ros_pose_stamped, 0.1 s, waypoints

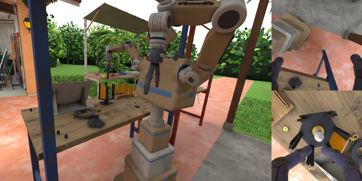R 160 -659 286, 1 3 -100, 43 90 3, 17, tips 0 -17 146, 0 17 147. L 315 283 410, 0 0 -100, 82 57 0, 126, tips 0 75 146, 0 -74 147. Base. Camera 640 673 515, -52 -82 -24, -85 52 9
right_pose: {position: {x: 0.1604, y: -0.6591, z: 0.2860}, orientation: {x: 0.222, y: 0.975, z: 0.014, w: 0.002}}
right_gripper: {position: 0.0174}
right_thumb: {thumb_x: 0.0000, thumb_y: -0.0174, thumb_z: 0.1460}
right_index: {index_x: 0.0000, index_y: 0.0165, index_z: 0.1469}
left_pose: {position: {x: 0.3146, y: 0.2834, z: 0.4100}, orientation: {x: 0.462, y: 0.887, z: 0.000, w: 0.001}}
left_gripper: {position: 0.1261}
left_thumb: {thumb_x: 0.0000, thumb_y: 0.0750, thumb_z: 0.1462}
left_index: {index_x: 0.0000, index_y: -0.0740, index_z: 0.1466}
base: {forward: 0.0000, left: 0.0000, turn_left: 0.000}

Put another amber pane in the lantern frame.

right_pose: {position: {x: 0.1484, y: -0.6692, z: 0.2819}, orientation: {x: 0.195, y: 0.981, z: 0.011, w: -0.001}}
right_thumb: {thumb_x: 0.0000, thumb_y: -0.0171, thumb_z: 0.1454}
right_index: {index_x: 0.0000, index_y: 0.0159, index_z: 0.1460}
left_pose: {position: {x: 0.3152, y: 0.2838, z: 0.4098}, orientation: {x: 0.464, y: 0.886, z: 0.001, w: -0.003}}
left_thumb: {thumb_x: 0.0000, thumb_y: 0.0760, thumb_z: 0.1457}
base: {forward: -0.0001, left: -0.0001, turn_left: 0.000}
